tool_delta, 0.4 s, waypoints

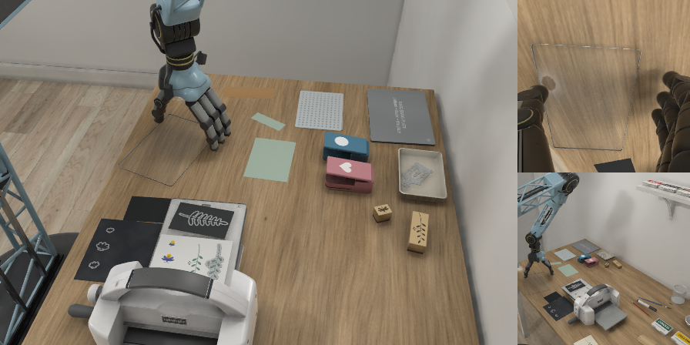R -182 753 930, -1 100 0, 90 1 -45, 152, tips 0 -89 176, 30 86 178, 0 86 178, -30 86 178. Camera 1557, -1 70 71, 100 1 0

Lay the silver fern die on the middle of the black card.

R453477503500501500484t500508500i500491500m500491500r500491500
